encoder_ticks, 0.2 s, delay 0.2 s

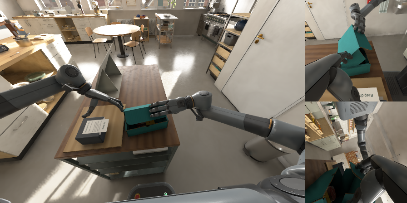R joints 28 74 -53 111 -18 49 42, 446 -71 995, 29 71 -64, -45 69 57, 96, tips 17 -10 123, 29 103 124, 6 104 125, -18 103 121. L joints 57 79 -64 94 -53 78 140, 448 202 1003, -49 2 -87, -31 93 19, 96, tips 17 37 106, 32 -130 106, 6 -131 107, -20 -130 104. Torso joints 658. Base. Camera 129 -7 1413, 69 -6 -72, -9 -100 0
2367,2892,1444,3311,1841,2601,2521,96,17,-10,123,29,103,124,6,104,125,-18,103,121,2699,2948,1323,3114,1443,2936,3637,96,17,37,106,32,-130,106,6,-131,107,-20,-130,104,658,0,0,2048

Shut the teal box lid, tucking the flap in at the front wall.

2370,2891,1443,3308,1840,2601,2522,95,17,-10,122,29,102,125,6,101,125,-18,103,122,2770,2759,1280,2893,1509,3100,3656,96,17,37,106,32,-130,107,6,-131,107,-21,-130,104,658,0,0,2048
